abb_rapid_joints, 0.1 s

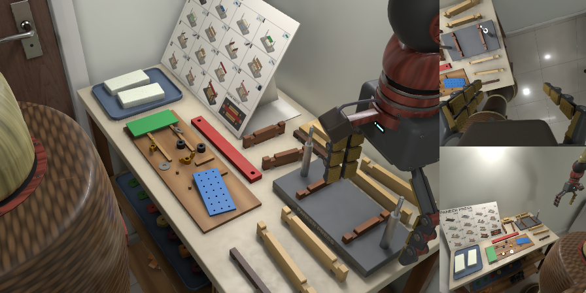R joints 28 10 33 101 0 36 -24, 473 -236 281, 0 0 -100, -7 -100 0, 132. Torso joints 404. Camera 140 -510 732, 32 69 -66, 91 -42 0
MoveAbsJ [28.1,9.9,33.0,101.1,0.0,35.9,-24.3], vmax, fine, tool0;
g_MoveTo 131.6;
Set_torso [404.2];

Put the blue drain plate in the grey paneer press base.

MoveAbsJ [24.1,9.4,35.3,103.7,0.2,32.1,-9.5], vmax, fine, tool0;
g_MoveTo 92.0;
